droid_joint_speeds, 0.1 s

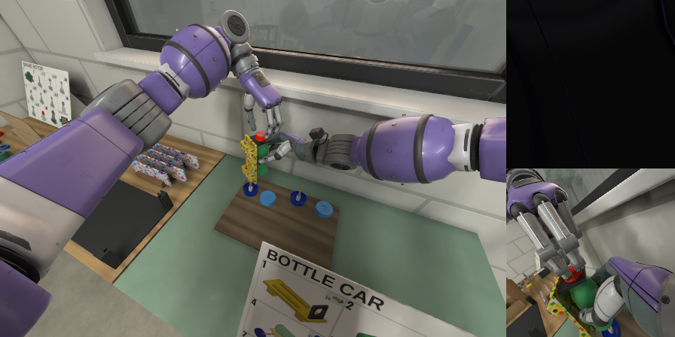R joints 113 22 -126 83 56 12 111, 541 102 209, -27 82 -50, 95 30 -1, 40, tips 14 19 124, 21 74 125, 4 75 125, -12 72 122. L joints 99 20 -55 49 102 -106 -80, 545 106 292, -4 -1 -100, 41 91 -3, 34, tips 15 -23 124, 24 -72 125, 6 -72 125, -10 -43 57. Torso joints 492. Base. Camera 132 20 567, 68 18 -71, 25 -97 0

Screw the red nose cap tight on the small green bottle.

[-0.76, 0.40, 1.24, 0.34, -0.08, -1.01, -0.61, 0.73, 0.000, 0.000, 0.000, 0.000, 0.000, 0.000, 0.000, 0.000, 0.000, 0.000, 0.000, 0.000, -0.16, 0.58, -0.12, 1.03, 0.05, 0.85, 1.34, 0.57, 0.000, 0.000, 0.000, 0.000, 0.000, 0.000, 0.010, 0.000, 0.000, 0.000, 0.005, 0.011, -0.006, 0.000, 0.000, 0.00]
